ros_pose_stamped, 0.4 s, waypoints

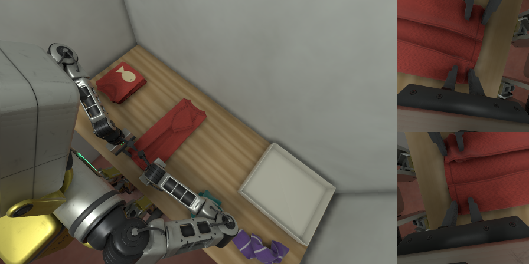R 204 -56 799, -1 34 -94, 100 0 -1, 26. L 206 68 799, 0 -34 -94, -100 0 0, 26. Base. Camera 210 -258 1653, 31 17 -94, 64 -77 8
right_pose: {position: {x: 0.2037, y: -0.0564, z: 0.7988}, orientation: {x: -0.695, y: -0.697, z: -0.122, w: 0.126}}
right_gripper: {position: 0.0256}
left_pose: {position: {x: 0.2065, y: 0.0685, z: 0.7986}, orientation: {x: 0.696, y: -0.697, z: 0.123, w: 0.123}}
left_gripper: {position: 0.0256}
base: {forward: 0.0000, left: 0.0000, turn_left: 0.000}

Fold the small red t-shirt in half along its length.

right_pose: {position: {x: 0.2103, y: -0.0565, z: 0.7969}, orientation: {x: -0.699, y: -0.694, z: -0.118, w: 0.124}}
right_gripper: {position: 0.0150}
left_pose: {position: {x: 0.2141, y: 0.0689, z: 0.7955}, orientation: {x: 0.698, y: -0.695, z: 0.122, w: 0.121}}
left_gripper: {position: 0.0150}
base: {forward: 0.0001, left: 0.0000, turn_left: 0.000}
